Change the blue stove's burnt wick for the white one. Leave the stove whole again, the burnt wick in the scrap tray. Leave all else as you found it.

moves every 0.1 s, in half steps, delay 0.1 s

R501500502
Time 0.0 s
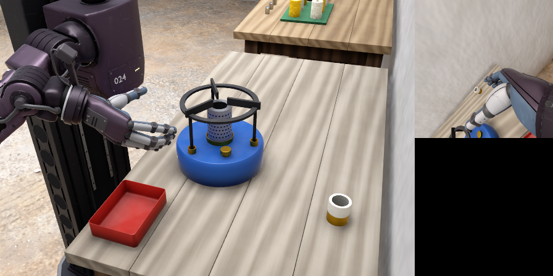C533 R474592410576519562552540424080t513490603i518589604m503590605r489590602l476588586e376617408

hold
Ri501500500r500491501l500498501
Rm501500500r500464495l502480506
Ri502500500m502500500r502447473l505455497
Rr502457456l506449473
Rl503468461
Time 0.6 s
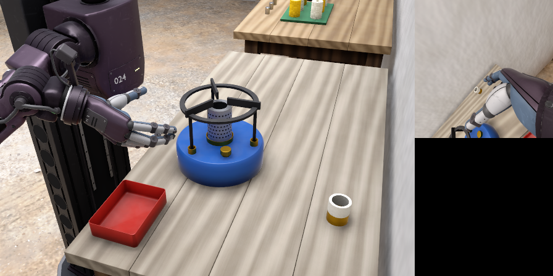C533 R474592410576519562552540424080t513490603i519589604m505590605r490542587l479553589e376617408

Rl502490471
Rl500500486
Rr500501496l501501495
B498502499
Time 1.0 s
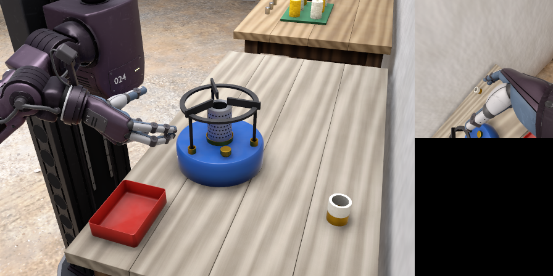C533 R474592410576519562552540424080t513489603i520589604m505590605r491533558l482532551e376617408

B492509495
Rr500500499 B483518490
B475527486
B468534482
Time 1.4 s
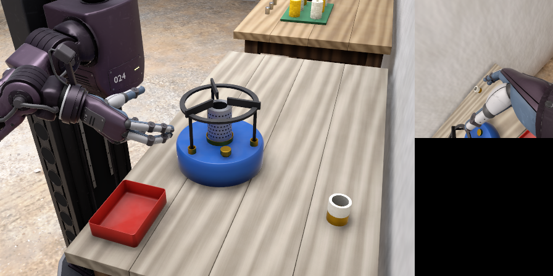C533 R470592418577519560550540423080t513489603i520589604m505590605r491534556l482533550e371616419

B464540479
B460544477
B458546476
B458546475
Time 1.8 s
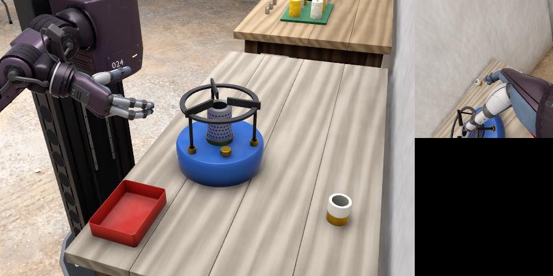C533 R459592441581519555545540420080t513489603i520589604m505590605r491534556l482533550e361616448

B458546475
B461543477
B464539479
B470532483
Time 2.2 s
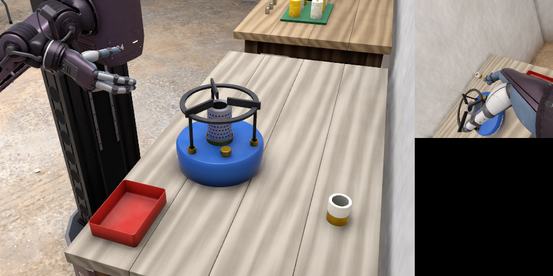C533 R450592461585519549539539417080t513489603i520589604m505590605r491534556l482533550e352617478

B477525487
B485517491
B493508496
hold
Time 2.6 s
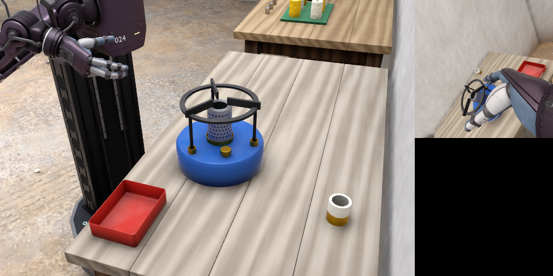C533 R446591474587519546536539416080t513489603i520589604m505590605r491534556l482533550e350617491

hold
hold
hold
hold
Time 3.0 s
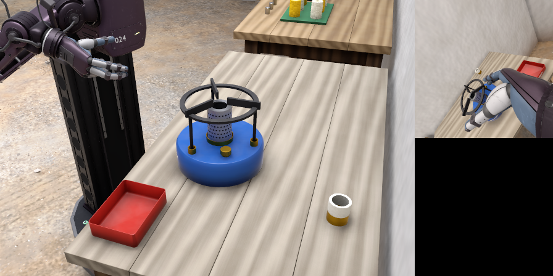C533 R446592473587519546536540416080t513489603i520589604m505590605r491534556l482533550e350617490

R503500500
R506504498
R512508495497498500500e512510495
R519512491496496501500e520516490
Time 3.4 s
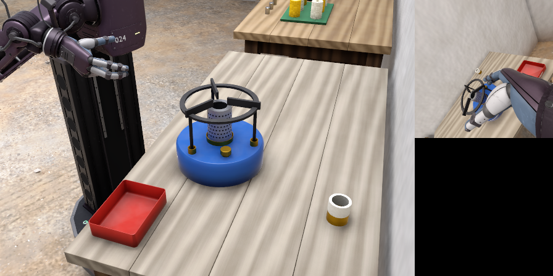C533 R447593473586519547537539416080t513489603i520589604m505590605r491534556l482533550e350617490

R526516487494496502500e528518486
R533522486490494504500e534518484
R543526488488492505500e541518480
R554530489485488508500e550518475
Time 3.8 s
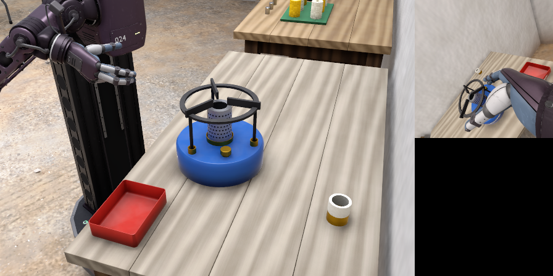C533 R452596470584523549539536415080t513489603i520589604m505590605r491534556l482533550e357620486

R563530492482486510500e556512469
R570532497478484511500e560508468
R575530500475482511500e564500467
R578528506472482514500e567492467
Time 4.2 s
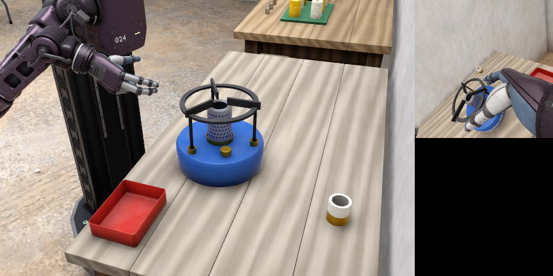C533 R465603469577535553546528416080t513489603i520589604m505590605r491534556l482533550e369622480

R577526509469480517500e567482467
R574524511466480519500e564472467
R569522511463482519500e561468470
R562520509463484519500e555466475
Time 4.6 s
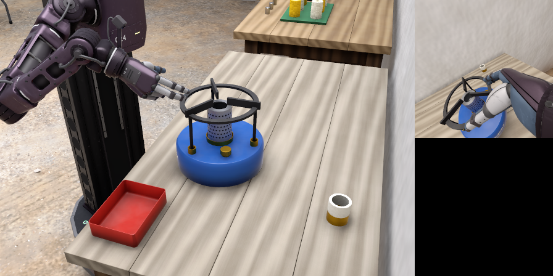C533 R481610470562558553556514418080t513489603i520589604m505590605r491534556l482533550e383617473

R552516507465484518500e548464479
R541512504469486517500e541464483
R531508502472490514500e531466486
R524504500478494511500e523472490
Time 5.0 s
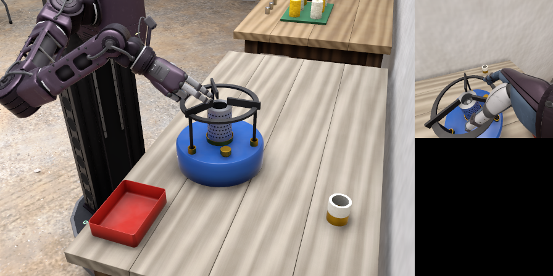C533 R489613471551574545563504422080t513489603i520589604m505590605r491534556l482533550e392610470

R517504501485496508500e516482494
R507502502493498504500
R501500501
hold
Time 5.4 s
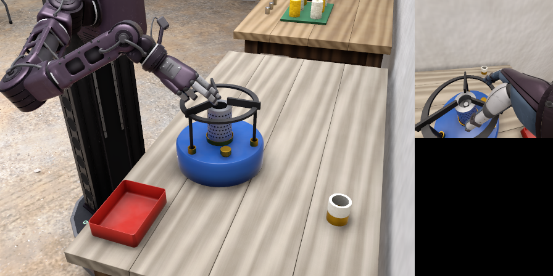C533 R491614470546580539565500424080t513489603i520589604m505590605r491534556l482533550e394608469

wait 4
R501498504
hold
R501498504
hold
hold
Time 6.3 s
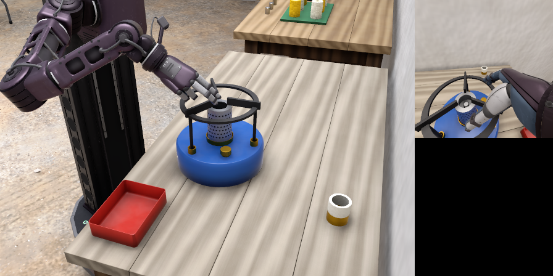C533 R492614470546580539564500424080t513489603i520589604m505590605r491534556l482533550e394608469

R510512505t500503501i500496501m500496500
R519528507t500512501i500485501m500488500
R521536508m500488500
R515532511t500512500i500489500m500488500
R508522509t500511500i500489500m500488500
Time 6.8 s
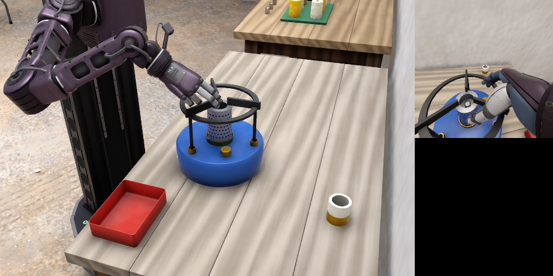C533 R495619471546580539565500424063t513501605i520575605m505578605r491534556l482533550e397611470

Rt500513500i500489500m500488500
Rt500513500i500489500m500488500
Rt500511500i500489500m500488500
Rt500509500i500494500m500495500
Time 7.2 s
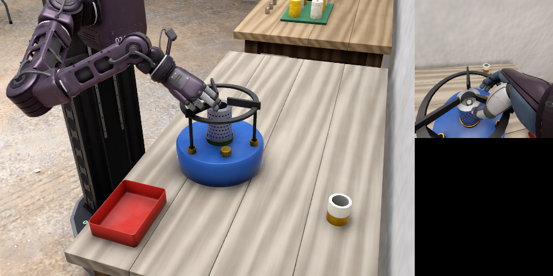C533 R495621472546580539564500424035t513515605i520562606m505563605r491534556l482533550e397612470

Rt500503500i500496500m500495500
Rt500504500m500497500
Rt500506499i500494499m500495499r500500499l500500499
R500500503t500505500i500494500m500495500l500499500
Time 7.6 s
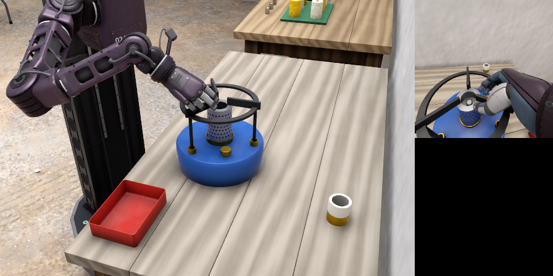C533 R495621472546580539564500424022t513521605i520556606m505557605r491534556l482533550e397612470

R499504501t500504500i500494500m500495500
Rt500503500i500495500m500496500
Rt500504500i500494500m500495500
Rt500505500i500494500m500495500
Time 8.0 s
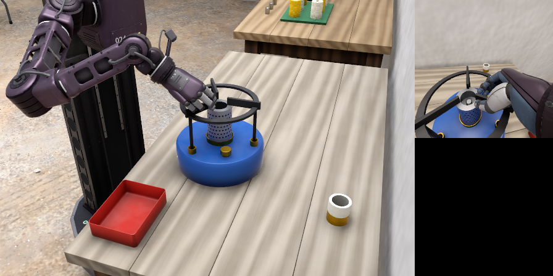C533 R495622472546580539564500424009t513527604i520548606m505550605r491534555l482532550e396612470

Ri500499500m500495500
Rt500505500m500495500
Rt499500500
Rt501514494i498489496m500493496r500500499l500501499
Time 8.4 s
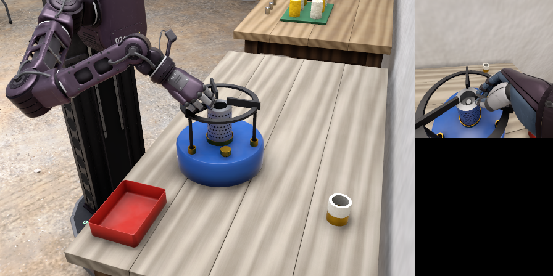C533 R495622472546580539564500424004t513530605i520547606m505546606r491534555l482532550e396612470

Rt504529485i496482493m499486491r500500498l501500498
Rt506538475i494478489m498481486r500500497l501500498
Rt506537476m498482488l501500498
R500488503i494479489r500500498l501500498
R500472503r500500498l500500498
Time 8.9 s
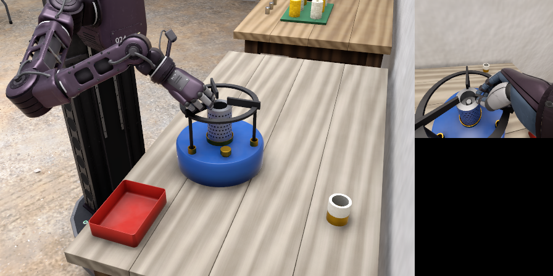C533 R495621472546580539564501423000t513533604i521545606m506545605r492533552l483533547e396612470

R500458503r500500498l500500498
R499452501
R497464503t506537476r500500498l500501498
hold
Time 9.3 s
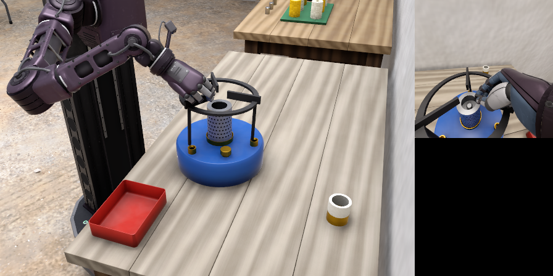C533 R495615472546580539564500423000t513532604i520545606m506545605r492533550l482533545e398609469

hold
Rm498483489r500501498l500501499
hold
R505494503
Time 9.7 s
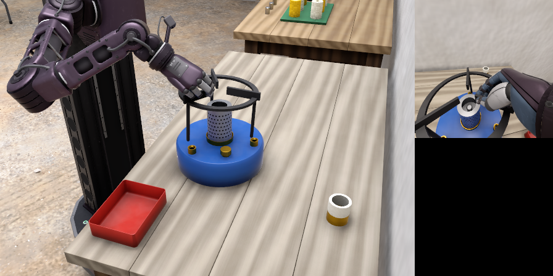C533 R495614472546580539564500424000t513532604i520545606m505545605r492534548l482534544e398609469

R520486501500502497500
R540480497500506497500e538484498
R564474494500512497500r500501499l500501499e560470498
R584474492500516497500e581472503
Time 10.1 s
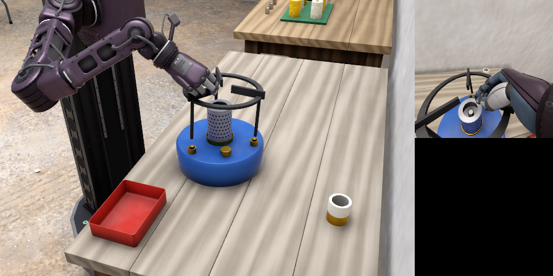C533 R503611471548579537561500421000t513532604i520545606m505544605r492534547l482535543e406606469

R598480490502518496500e593478511
R604492491502520496500
R605504489502520496500
R605516489502520496500
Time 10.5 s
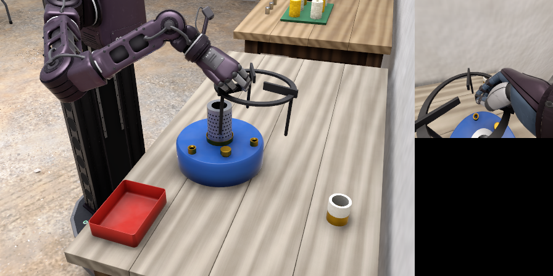C533 R523610468553578532551500414000t513532604i520545606m505544604r492535547l482536542e425603472

R604526491502520496500
R601532490500520494500
R598538490500520494500
R588548491502518496500
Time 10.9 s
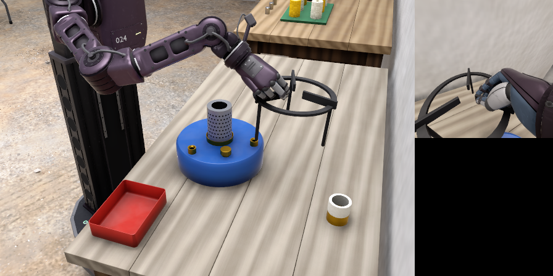C533 R542615465558577527541500409000t513532604i520545606m505544604r492535547l482536542e444602482

R563568495500514497500i494478488r499501500
R537584499
R514584501
R503568500
